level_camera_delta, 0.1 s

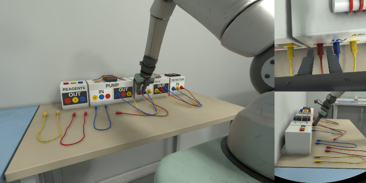R 21 224 872, -21 87 45, 91 0 42, 26. Camera 1072, 0 25 97, 100 -1 0

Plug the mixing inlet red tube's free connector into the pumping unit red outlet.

R501480481500493500500
